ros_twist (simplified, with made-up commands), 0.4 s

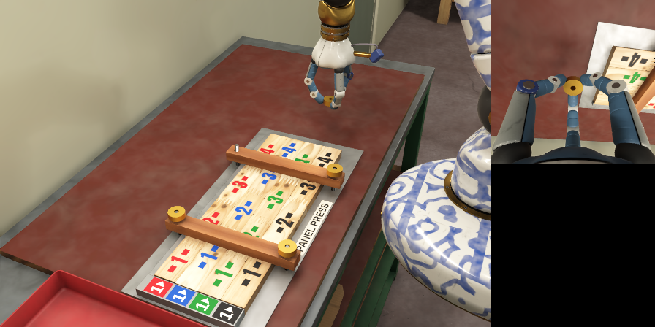R 422 -209 109, 0 0 -100, 40 92 0, 26, tips 0 -21 146, 18 10 146, -19 10 146. Base. Camera 89 854 722, 38 -72 -58, -90 -44 -3

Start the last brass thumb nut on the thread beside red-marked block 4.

twist: {linear: {x: 0.146, y: 0.207, z: 0.003}, angular: {x: -0.01, y: 0.00, z: 1.74}}
gripper: {position: 0.012}
thumb: {thumb_x: 0.000, thumb_y: 0.000, thumb_z: 0.000}
index: {index_x: 0.000, index_y: 0.000, index_z: 0.000}
middle: {middle_x: 0.000, middle_y: 0.000, middle_z: 0.000}
cmd_vel: {linear: {x: 0.000, y: 0.000}, angular: {z: 0.000}}
